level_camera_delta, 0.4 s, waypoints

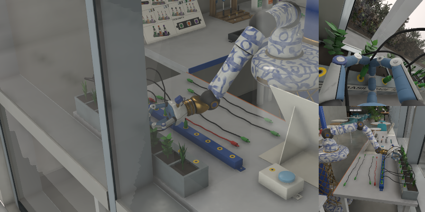R -89 888 1553, -92 11 -38, -39 -5 92, 3, tips 0 -14 133, 1 2 133, -10 6 131. Base. Camera 1013, -2 47 88, 100 5 0

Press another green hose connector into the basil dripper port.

R511504508489500495497t500511493i487491487m511493491 B500500500
